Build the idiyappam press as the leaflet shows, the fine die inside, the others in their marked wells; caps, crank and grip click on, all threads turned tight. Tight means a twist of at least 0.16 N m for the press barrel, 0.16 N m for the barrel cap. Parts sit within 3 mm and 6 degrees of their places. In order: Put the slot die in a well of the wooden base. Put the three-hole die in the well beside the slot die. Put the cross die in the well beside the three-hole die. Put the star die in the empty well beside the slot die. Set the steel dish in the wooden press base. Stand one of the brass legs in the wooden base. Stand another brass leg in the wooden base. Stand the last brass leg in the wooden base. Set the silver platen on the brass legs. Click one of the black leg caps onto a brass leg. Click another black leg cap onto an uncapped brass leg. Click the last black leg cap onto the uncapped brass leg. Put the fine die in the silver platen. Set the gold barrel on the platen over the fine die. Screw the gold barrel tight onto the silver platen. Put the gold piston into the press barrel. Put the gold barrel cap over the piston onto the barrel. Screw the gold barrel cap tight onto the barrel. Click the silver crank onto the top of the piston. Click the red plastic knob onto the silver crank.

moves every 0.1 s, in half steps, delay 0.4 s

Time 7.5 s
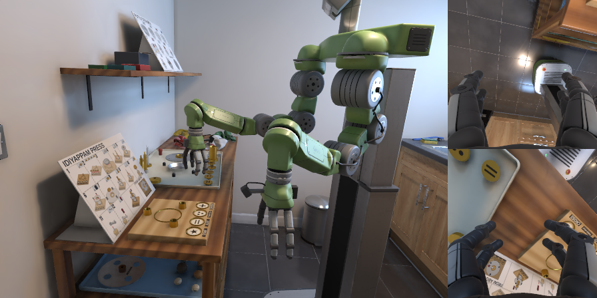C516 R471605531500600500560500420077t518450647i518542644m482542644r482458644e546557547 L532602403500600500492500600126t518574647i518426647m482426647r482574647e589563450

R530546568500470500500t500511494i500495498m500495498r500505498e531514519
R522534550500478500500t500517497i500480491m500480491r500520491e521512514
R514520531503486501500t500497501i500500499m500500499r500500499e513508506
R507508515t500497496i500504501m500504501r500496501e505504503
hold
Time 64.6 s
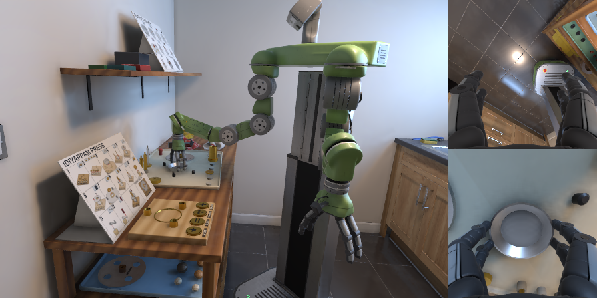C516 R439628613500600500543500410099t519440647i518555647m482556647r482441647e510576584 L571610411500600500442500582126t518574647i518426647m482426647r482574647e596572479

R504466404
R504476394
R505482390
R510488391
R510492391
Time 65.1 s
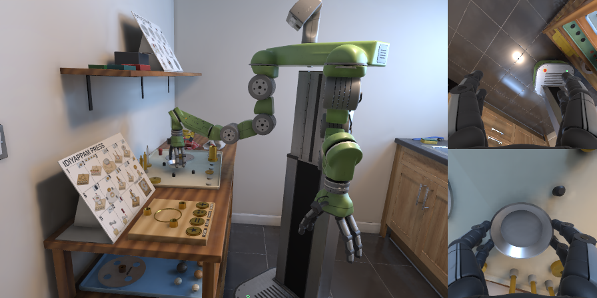C516 R439621604500600500543500410099t519440647i518555647m482556647r482441647e511574581 L571610411500600500442500582126t518574647i518426647m482426647r482574647e596572479

R510492391
R512492391498502500500
R512492391
R512494391
R512494393
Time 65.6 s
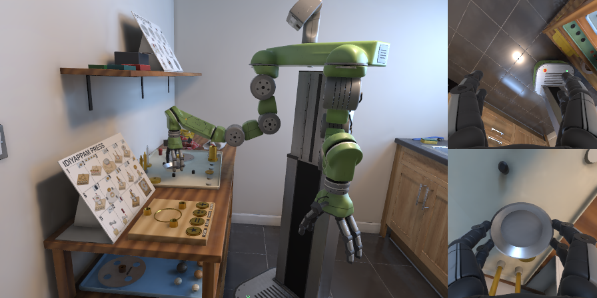C516 R440617575500600501543501410099t519440647i518555647m482556647r482441647e515574572 L571610411500600500442500582126t518574647i518426647m482426647r482574647e596572479

R514496393
R514496393
R514496393
R514494393
R514496393
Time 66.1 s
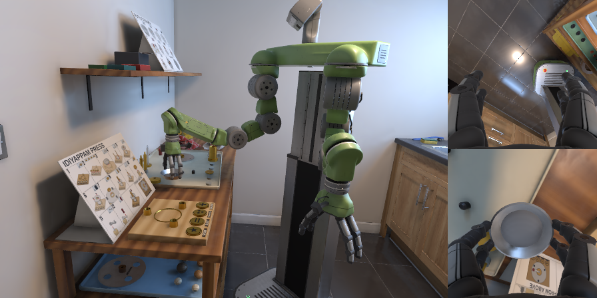C516 R443615549500600501542501409099t519440647i518555647m482556647r482441647e515575564 L572610411500600500442500582126t518574647i518426647m482426647r482574647e596572479

R514496393
R514496393
R514496393
R514496393
R514496395
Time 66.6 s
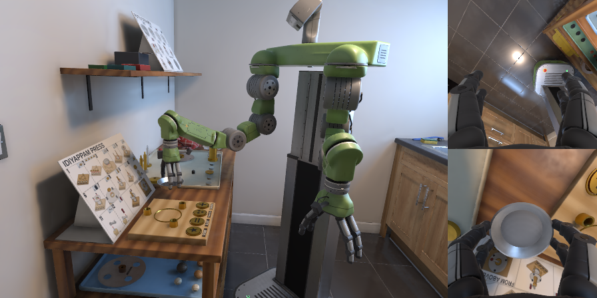C516 R446615518500600501542501409099t519440647i518555647m482556647r482441647e511575553 L572610411500600500442500582126t518574647i518426647m482426647r482574647e596572479

R513498401
R513500413
R509500438
R504500463
R502498486t499508501i501489500m501488501r501516501
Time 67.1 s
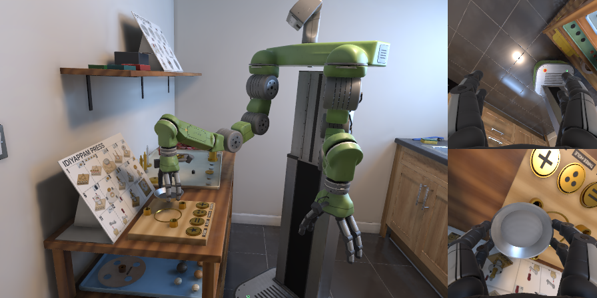C516 R450614489500600501542501409099t519440647i518555647m482556647r482441647e505572538 L572610410500600500442500582126t518574647i518426647m482426647r482574647e596572479

R500498498i501489500m501488501r501516501
Ri501489500m501488501r501516501
R501498504498500500500i501489500m501488500r501516500
hold
hold
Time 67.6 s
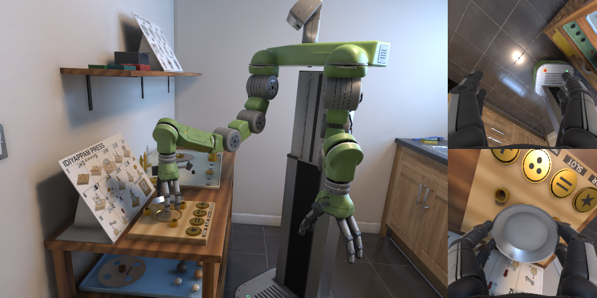C516 R452615474500600501542501409090t519444648i518549647m482551647r482444648e503569528 L572610410500600500442500582126t518574647i518426647m482426647r482574647e596572479

hold
hold
R501498504
hold
R501498504
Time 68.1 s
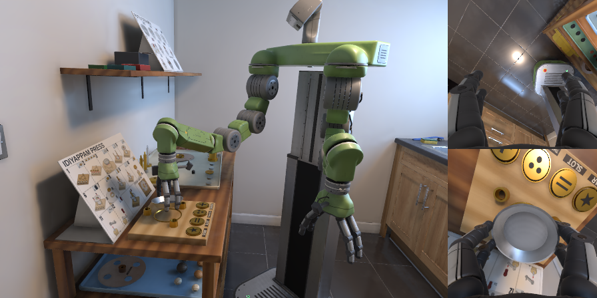C516 R452615474500600500542500409090t518444648i518549647m482551647r482444648e503569529 L572610410500600500442500582126t518574647i518426647m482426647r482574647e596572479

hold
hold
R500498502
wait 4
R502502502507500503500
R504504501515500506500
R504506501519500507500
R504508501517500507500
R503516504511500504500
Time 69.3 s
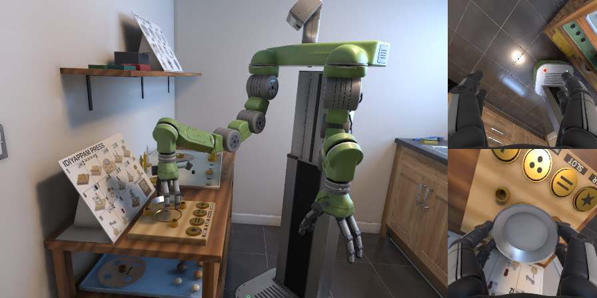C516 R451615474500600500542500409090t518444648i518549647m482551647r482444648e503570529 L572610410500600500442500582126t518574647i518426647m482426647r482574647e596572479

R503524504
R501522504
R500518502
R500518502
R502518502
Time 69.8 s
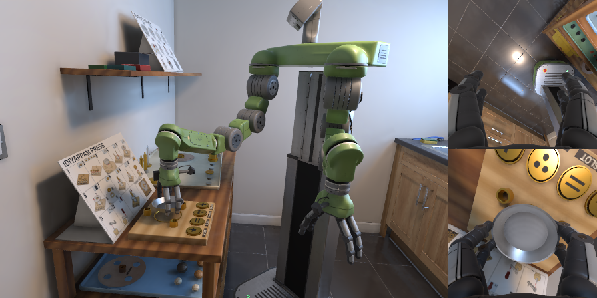C516 R452618474495599513542514410090t518444648i518549647m482551647r482444648e504568525 L572610410500600500442500582126t518574647i518426647m482426647r482574647e596572479

R502516502
R503512504
R501510504
Ri501490500m501489501r501516501
hold
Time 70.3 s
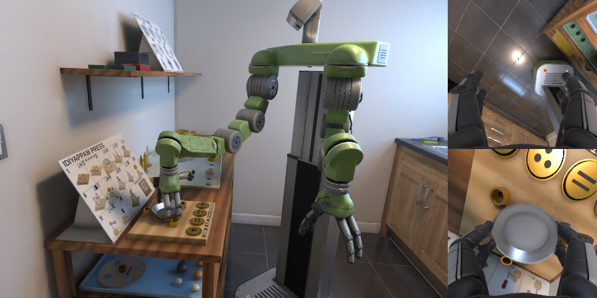C516 R452624474495599513542514410090t518444648i518549647m482551647r482444648e504570525 L572610410500600500442500582126t518574647i518426647m482426647r482574647e596572479

hold
R501502504500500500500
R501498506496500501500
R501498506494502499500
R501500506493502497500
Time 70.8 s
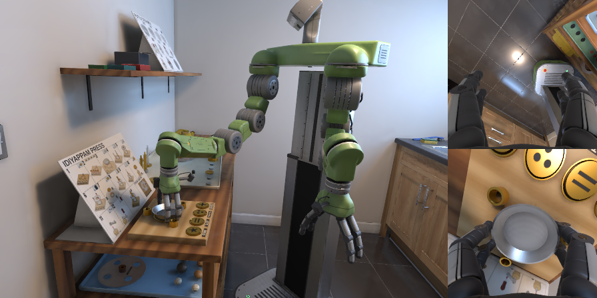C516 R452624474495599512542513410089t518443648i518549647m482550646r482444648e504570525 L572610411500600500442500582126t518574647i518426647m482426647r482574647e596572479

R501500506495500497500
R501500506
hold
hold
hold
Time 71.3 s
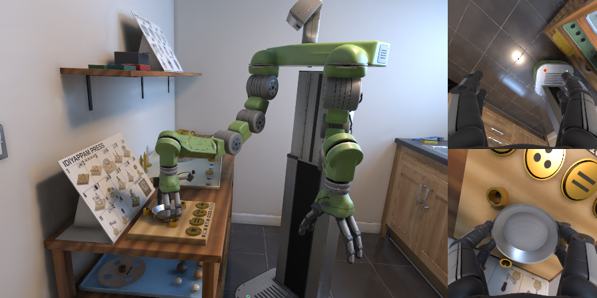C516 R452625474497600507542508410090t518444648i518549647m482551647r482444648e505572527 L572610410500600500442500582126t518574647i518426647m482426647r482574647e596572479

R500500502498500500500t500504501i500495501m500494501r500508501
Rt500501500i500500501m500500501r500500501
Rt500499500i500501500m500501500r500499500
Rt500498500i500501500m500501500r500499500
Rt500498500i500502500m500501500r500498500
Rt500497500i500502500m500502500r500498500
Rt500493500i500514500m500511500r500490500
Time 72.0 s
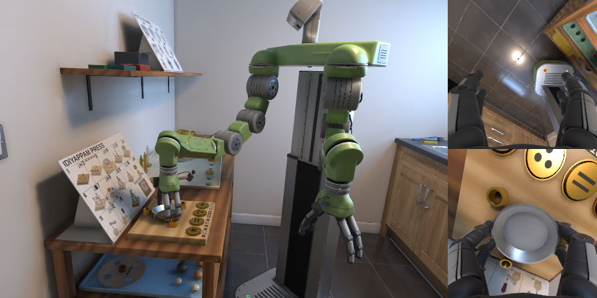C516 R452625475497600506542507410091t519443648i518550647m482552647r482444648e505572528 L572610410500600500442500582126t518574647i518426647m482426647r482574647e596572479

Rt500494499i500516499m500513499r500491499
Rt500497499i500517498m500509499r500494499
Ri500508498r500500499
Ri500500499r500502500
Ri500496501r500502500
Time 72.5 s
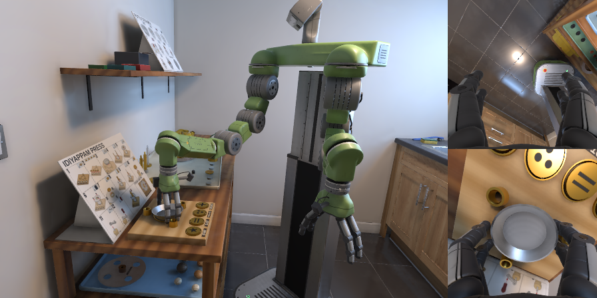C516 R452625475497600506542507410105t519437648i518557648m482559647r482436648e505572528 L572610410500600500442500582126t518574647i518426647m482426647r482574647e596572479

Ri500496501m500503500
hold
hold
Rm500503499
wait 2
R502496500
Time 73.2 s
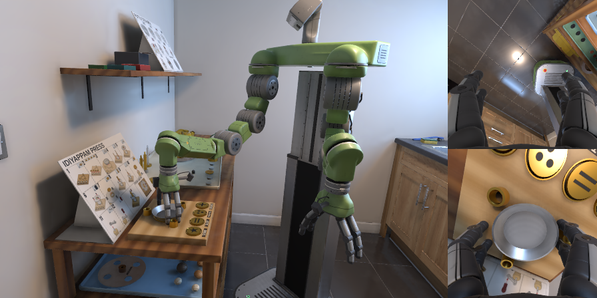C516 R452625475497600506542507409114t519435647i518565647m482564647r482435647e505572528 L572610410500600500442500582126t518574647i518426647m482426647r482574647e596572479

R502494500
R502492502
R503486504
R503480504498500498500
R500478502493500495500m500502499
R500478502489500494500
R501486504m500499500
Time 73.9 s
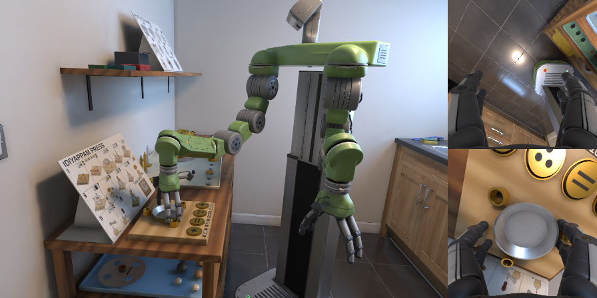C516 R452624474497600506542507409113t519435647i518565647m482565647r482435647e505572528 L572610410500600500442500582126t518574647i518426647m482426647r482574647e596572479

R501494504496500499500
hold
hold
hold
hold
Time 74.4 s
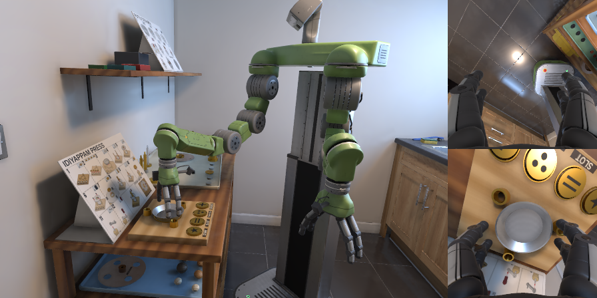C516 R452620474500600501542500409113t519435647i518565647m482566646r482435647e504572529 L572610410500600500442500582126t518574647i518426647m482426647r482574647e596572479

R493490519500502500500t500505500i500495500m500494501r500504500
R482482539500506500500t500510500i500489500m500488501r500509500
R470474565500512500500t500511500i500488500m500487500r500511499
R462472583500514500500t500508500i500488500m500489500r500511500
R460468593500516500500t500505500i500488500m500489500r500511500
R460468597502516500500t500504500i500488500m500488500r500512500
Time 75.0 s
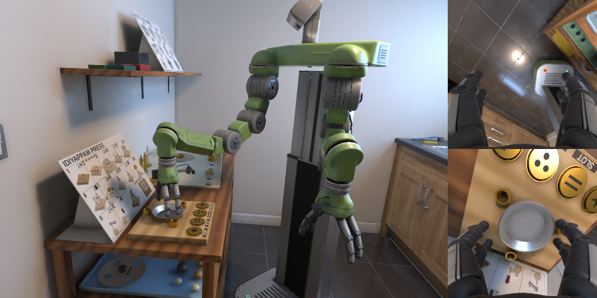C516 R450618477500600500541500409109t519438647i518562647m482563647r482437647e504572530 L572610410500600500442500582126t518574647i518426647m482426647r482574647e596572479

R462466599502516500500t500505500i500488500m500488500r500512500
R465466600502516500500t500507500i500488500m500488500r500512500
R467466600500518500500t500509500i500488500m500488500r500512500
R469466600502518500500t500509500i500490500m500490500r500512500
R469464600502518500500t500509500i500495500m500495500r500505500
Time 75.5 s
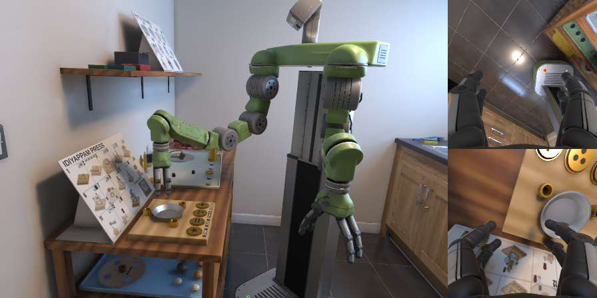C516 R442612496500600500530500405081t519449647i518546647m482546647r482452647e501571540 L572610411500600500442500582126t518574647i518426647m482426647r482574647e596572479

R469464600502516500500t500511500i500497500m500496500r500505500
R469464600500516500500t500501500i500497500
R469464600500516500500t500504499i500490498m500490498r500510498
R464466598502516500500t500504500i500499500m500499500r500501500
R460470597502516500500t500505500m500501500
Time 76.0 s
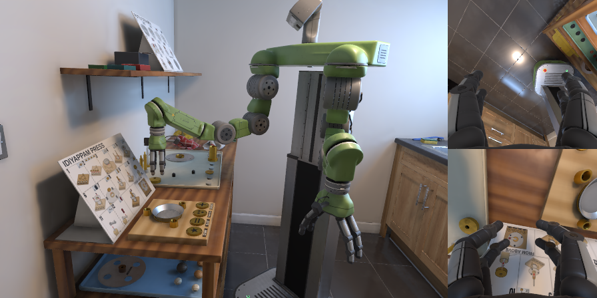C516 R432602524500600500513500401053t519462647i518531647m482531647r482469647e499567551 L572610411500600500442500582126t518574647i518426647m482426647r482574647e596572479

R447476591502518500500t500504501
R436486583502518500500t500502500
R421500565500516502500
R410514546500516502500
R411522528500516502500
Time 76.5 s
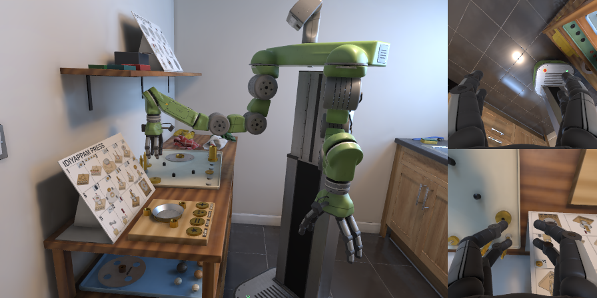C516 R422594550500600500498500400042t519469647i518527646m482527647r482472647e494559561 L572610411500600500442500582126t518574647i518426647m482426647r482574647e596572479

R419526512500514502500
R442524503501510504500
R467516499501506504500
R487508496501504504500
hold
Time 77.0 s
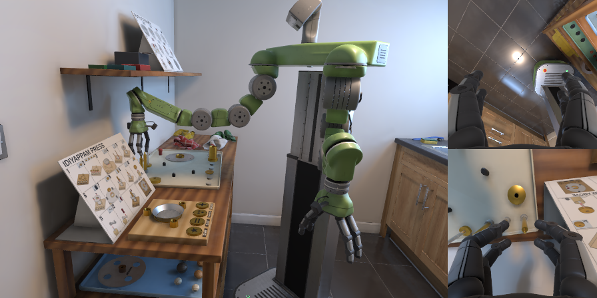C516 R400596564502600500483500401042t519471647i518529647m482529647r482471647e475555567 L571610411500600500442500582126t518574647i518426647m482426647r482574647e596572479

hold
hold
hold
hold
R504498499
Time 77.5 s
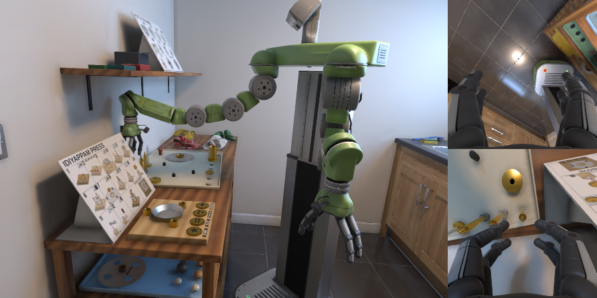C516 R393600564501600500479500402042t519471647i518529647m482529647r482471647e468551567 L572610411500600500442500582126t518574647i518426647m482426647r482574647e596572480

R506498497
hold
hold
hold
hold
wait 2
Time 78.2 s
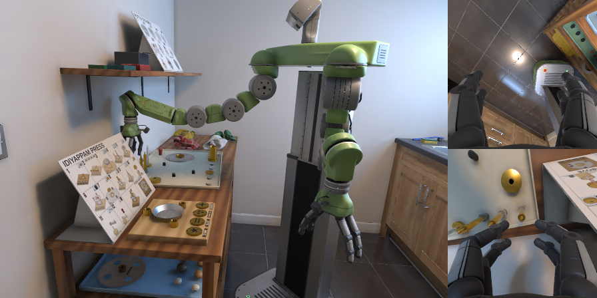C516 R393600563500600500479500402042t519471647i518529647m482529647r482471647e469552567 L571610411500600500442500582126t518574647i518426647m482426647r482574647e596572479

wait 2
R506512501t500505500i500495500m500495500r500505500
R508528501
R508540501t500505500i500495500m500495500r500505500
R504540499t500505500i500495500m500495500r500505500
R502536500t500505500i500495500m500495500r500505500
R502526500t500505500i500495500m500495500r500505500
Rt500505500i500495500m500495500r500505500
R504502501t500505500i500495500m500495500r500505500
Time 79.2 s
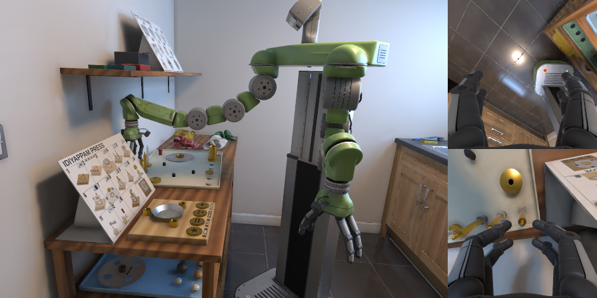C516 R394605563500600500479500402033t519475647i518524647m482524647r482476647e470555567 L571610411500600500442500582126t518574647i518426647m482426647r482574647e596572479

Rt500505500i500495500m500495500r500505500
Rt500505500i500495500m500495500r500505500
Rt500505500i500495500m500495500r500505500
Rt500500499i500499500m500495500r500506500
Rt500499500m500495500r500506500
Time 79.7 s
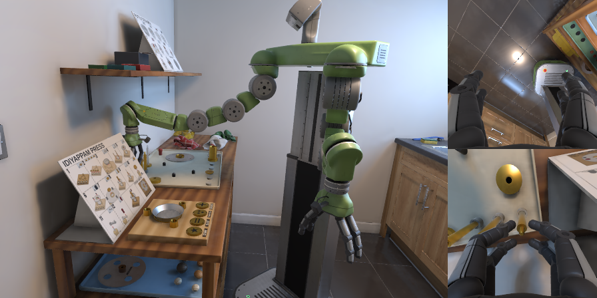C516 R394611563500600500479500402018t519483647i518518647m482518647r482482647e470557567 L571610411500600500442500582126t518574647i518426647m482426647r482574647e596572479

Rm500495500r500506500
Rm500495500r500506500
Rm500495500
Rt500507497i500489496m500492496r500509496
Rt500514494i500480491m500483490r500517490
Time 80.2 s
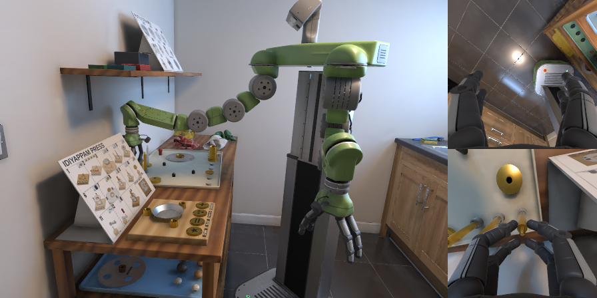C516 R394611563500600500479500402014t519485647i518515647m482511647r482490647e470557567 L571610411500600500442500582126t518574647i518426647m482426647r482574647e596572479

Rt500516493i500478490m500481489r500520488
Ri500479490m500481489
Ri500478490m500480490r500520489
Rt500515493i500477489m500480489
Rt500516493r500520488
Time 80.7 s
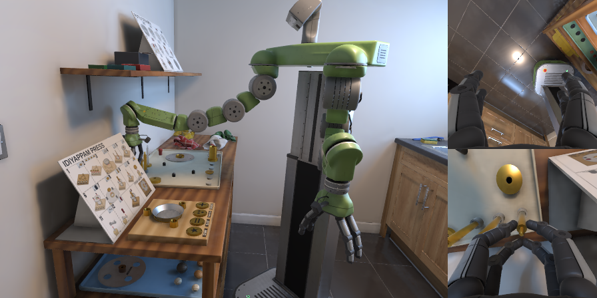C516 R394611563500600500479500402011t519486646i518513646m482506646r482495646e470557567 L571610411500600500442500582126t518574647i518426647m482426647r482574647e596572479

Rm500479489r500521488
Ri500476488m500479488
Rt500517492m500478488r500522487
R504494499
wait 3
R504476501
R506454501
R520438497498494500500
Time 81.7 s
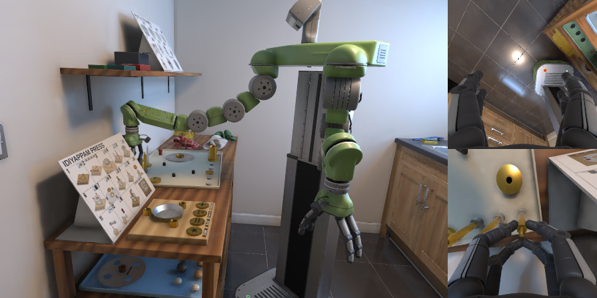C516 R394611563500600500479500402009t519487646i518513646m482506646r482496646e471557567 L571610411500600500442500582126t518574647i518426647m482426647r482574647e596572479

R541434492500488500500
R567436488500486500500
R588446479500484500500
R595464461500482498500
R590478442500480498500
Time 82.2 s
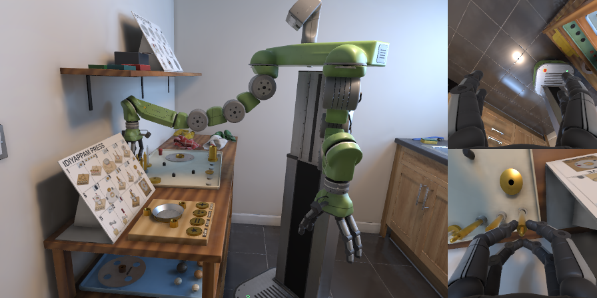C516 R395604563500600500481500402009t519487646i518513646m482506646r482496646e471556567 L571610411500600500442500582126t518574647i518426647m482426647r482574647e596572479

R575492422502480498500
R561500408502482498500
R545506398499482496500
R535508396499482496500
R526506393500482498500
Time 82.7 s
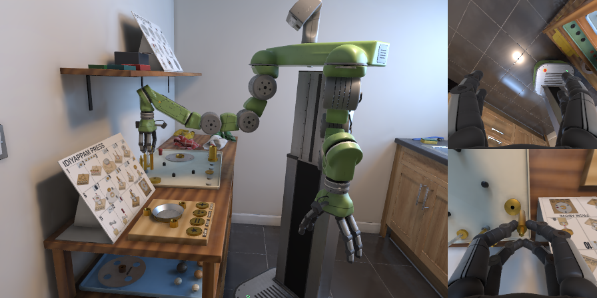C516 R415592555498600500495499400009t519487646i518513646m482506646r482496646e487559564 L572610411500600500442500582126t518574647i518426647m482426647r482574647e596572479

R522506391498482500500
R518504392498482500500
R514504393500482500500
R510504391498482500500
R508504392498482500500
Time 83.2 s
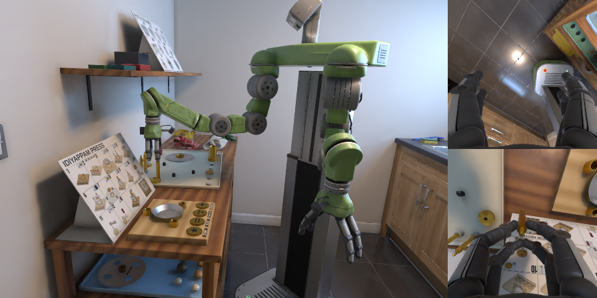C516 R426594529500600501512501401009t519487646i518513646m482506646r482496646e494559553 L571610411500600500442500582126t518574647i518426647m482426647r482574647e596572479

R506502392498482500500
R504502394498482500500
R501502401498482500500
R501502411498484502500
R500500435498490502500
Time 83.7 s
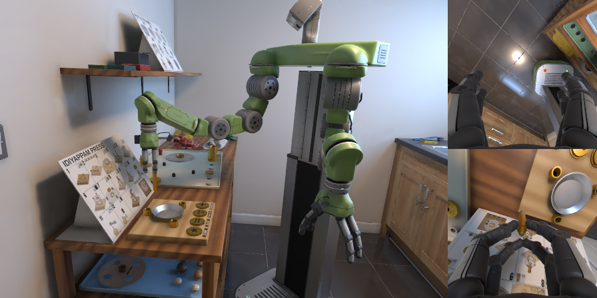C516 R429596503500600500526500404009t519487646i518513646m482506646r482496646e491559538 L572610410500600500442500582126t518574647i518426647m482426647r482574647e596572479

R500500462498494502500
R498500486
R500498500498498500500
R501496504
R501498504498500500500
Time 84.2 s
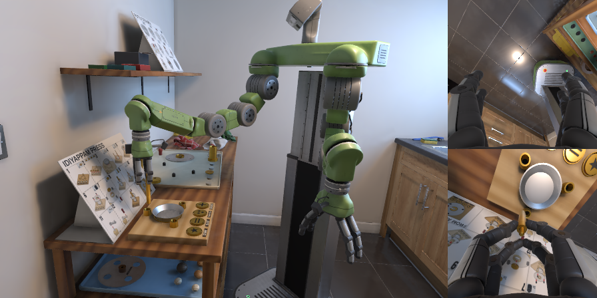C516 R429597476500600501541501409009t519487646i518513646m482506646r482496646e487553524 L572610410500600500442500582126t518574647i518426647m482426647r482574647e596572480

hold
hold
hold
hold
hold
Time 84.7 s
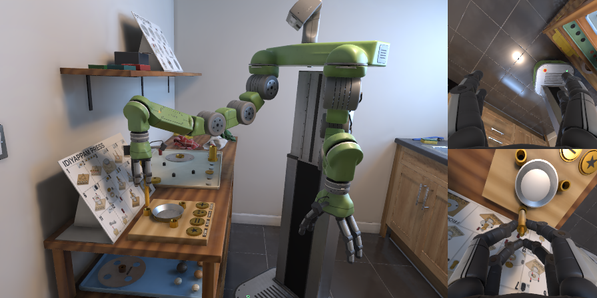C516 R429598473500600500543500410009t519487646i518513646m482506646r482496646e487552522 L572610411500600500442500582126t518574647i518426647m482426647r482574647e596572480

R501496506
hold
hold
hold
hold
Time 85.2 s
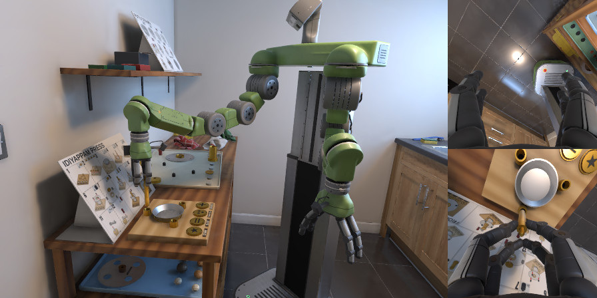C516 R429598473500600500542500409009t519487646i518513646m482506646r482496646e487552523 L572610410500600500442500582126t518574647i518426647m482426647r482574647e596572480

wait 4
R504502499
R506506497502500502500
R506510497
R504512499
R503514504
R501516504
R501518504
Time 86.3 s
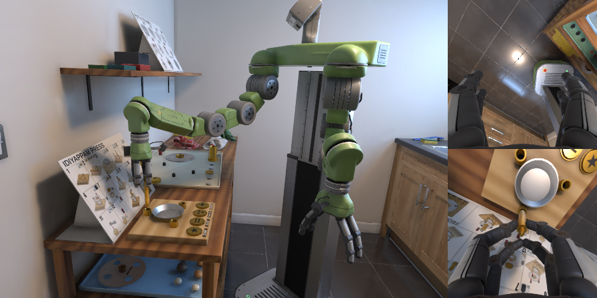C516 R429598473499600500542501409009t519487646i518513646m482506646r482496646e487552522 L572610410500600500442500582126t518574647i518426647m482426647r482574647e596572480

R503518504
R503516504
R502512502
R502506502
hold
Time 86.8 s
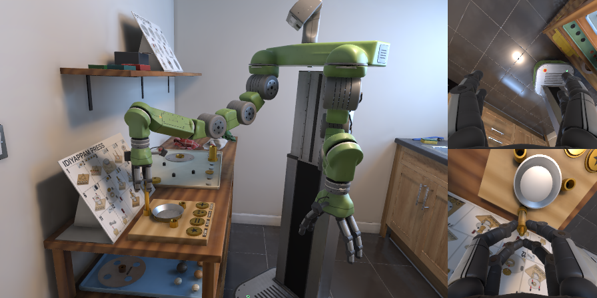C516 R429603473499600501542501409009t519487646i518513646m482506646r482496646e487554522 L572610410500600500442500582126t518574647i518426647m482426647r482574647e596572480

hold
Rt500513495i500481492m500483492r500517491
Rt500504499i500493498m500494498r500506498
R501494504t500499500i500501500m500501500r500499500
R501490504t500499500i500501500r500499500
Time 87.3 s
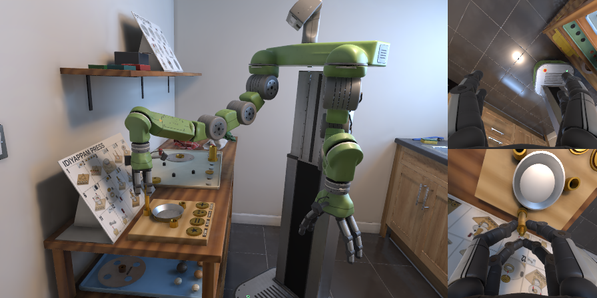C516 R429606473499600501542501409009t519487646i518513646m482506646r482496646e488556523 L572610410500600500442500582126t518574647i518426647m482426647r482574647e596572480

R502472502t500499499i500502499m500502499r500498499
R501454506t500498499i500502499m500502499r500498499
R498442525t500494500i500505500m500507500r500493500
R495442549t500489501i500511501m500515501r500484501
R500454579t500486500i500514500m500519501r500480501
R502468605t500491500i500510500
